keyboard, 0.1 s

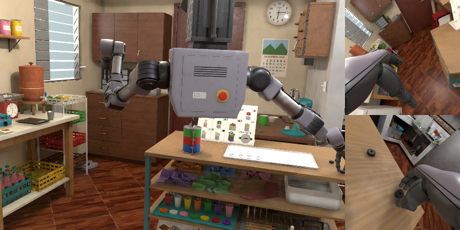R 950 552 1614, -1 100 0, 95 1 30, 32, tips 15 23 124, 23 71 125, 5 71 125, -11 40 66, -27 38 59. L -346 143 1787, 0 100 0, 10 0 -100, 96, tips 15 12 123, 26 -105 124, 5 -106 125, -16 -106 122, -40 -102 103. Base. Camera 1357, 1 18 98, 100 -4 0

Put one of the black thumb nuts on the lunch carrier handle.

R> f3 z5
